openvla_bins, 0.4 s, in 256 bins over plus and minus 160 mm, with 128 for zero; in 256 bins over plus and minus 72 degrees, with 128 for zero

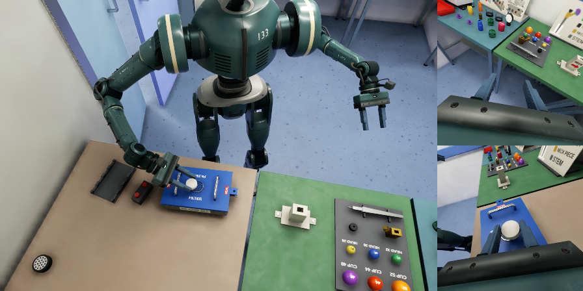R -100 128 968, 83 48 29, -28 80 -52, 39. L 576 -73 1029, 15 99 3, -99 15 -8, 57. Base. Camera 1840, -3 -55 -83

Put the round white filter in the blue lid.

139 126 133 128 125 124 87 128 128 128 128 128 128 132 128 128 128
